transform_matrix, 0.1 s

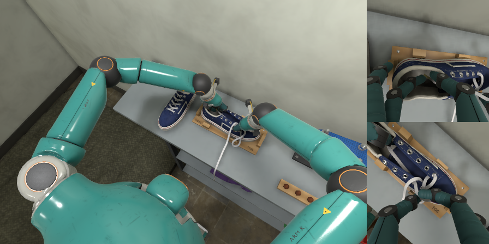R 522 -77 874, 16 20 -97, 70 -71 -4, 14, tips 0 -17 146, 12 -8 134, -12 37 146. L 555 62 862, 25 -17 -95, 5 -98 18, 37, tips 0 12 145, 12 -72 146, -12 -11 147. Base. Camera 144 -131 1693, 31 31 -90, 54 -84 -10
right matrix: 0.698 0.699 0.155 0.522 0.670 -0.714 0.204 -0.077 0.253 -0.038 -0.967 0.874; gripper: 0.014; thumb: 0.000 -0.017 0.146; index: 0.012 -0.008 0.134; middle: -0.012 0.037 0.146
left matrix: 0.968 0.051 0.246 0.555 0.094 -0.982 -0.166 0.062 0.233 0.184 -0.955 0.862; gripper: 0.037; thumb: 0.000 0.012 0.145; index: 0.012 -0.072 0.146; middle: -0.012 -0.011 0.147
base: 0.000 0.000 0.000

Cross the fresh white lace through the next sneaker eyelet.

right thumb: 0.000 -0.016 0.146; index: 0.012 -0.008 0.133; middle: -0.012 0.038 0.146
left gripper: 0.030; thumb: 0.000 0.007 0.145; middle: -0.012 -0.006 0.146
